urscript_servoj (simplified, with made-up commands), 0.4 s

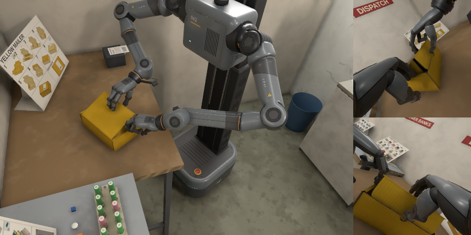R joints 42 65 -86 124 -26 -64 108, 527 -106 909, 51 6 -86, 86 9 51, 50, tips 17 13 124, 27 80 125, 6 80 125, -13 41 62. L joints 28 57 -61 115 25 -16 32, 529 36 875, 25 -35 -90, -57 70 -43, 41, tips 17 -18 123, 26 -75 125, 6 -75 124, -13 -40 66. Torso joints 674. Base. Camera 928 679 1743, -49 -49 -72, -75 66 5
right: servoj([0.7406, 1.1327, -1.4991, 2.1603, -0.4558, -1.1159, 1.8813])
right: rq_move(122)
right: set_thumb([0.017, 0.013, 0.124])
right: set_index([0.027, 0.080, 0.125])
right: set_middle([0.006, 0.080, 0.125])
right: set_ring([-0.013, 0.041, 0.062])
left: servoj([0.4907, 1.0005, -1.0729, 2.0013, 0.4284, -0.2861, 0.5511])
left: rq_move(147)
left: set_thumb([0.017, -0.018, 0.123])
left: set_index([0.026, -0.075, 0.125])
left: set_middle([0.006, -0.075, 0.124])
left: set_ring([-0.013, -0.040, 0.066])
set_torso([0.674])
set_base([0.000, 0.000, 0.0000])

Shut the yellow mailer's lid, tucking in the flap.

right: servoj([0.7628, 1.1453, -1.4935, 2.2023, -0.3014, -1.1116, 1.8071])
right: rq_move(99)
right: set_thumb([0.017, 0.007, 0.124])
right: set_index([0.027, 0.086, 0.125])
right: set_middle([0.006, 0.086, 0.125])
left: servoj([0.4966, 1.0004, -1.0843, 1.9956, 0.4342, -0.2941, 0.5481])
left: rq_move(186)
left: set_index([0.025, -0.067, 0.123])
left: set_middle([0.006, -0.076, 0.125])
